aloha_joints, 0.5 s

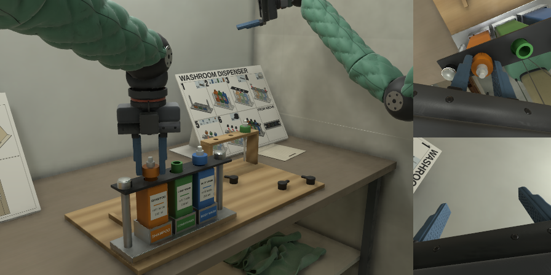R joints 34 11 11 93 66 -80 19, 937 -288 467, 60 76 -25, -18 44 88, 110. L joints 65 61 -94 117 66 -73 -156, 614 309 170, 0 0 -100, -58 -81 0, 32. Torso joints 942. Base. Camera 7 753 444, 69 -67 -28, -70 -72 0
[1.128, 1.066, -1.633, 2.037, 1.156, -1.273, -2.724, 0.29, 0.587, 0.185, 0.197, 1.620, 1.149, -1.395, 0.330, 1.00, 0.942, 0.000, 0.000, 0.000]

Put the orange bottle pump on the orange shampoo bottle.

[1.127, 1.068, -1.633, 2.038, 1.154, -1.265, -2.743, 0.43, 0.587, 0.185, 0.197, 1.620, 1.150, -1.395, 0.330, 1.00, 0.942, 0.000, 0.000, 0.000]
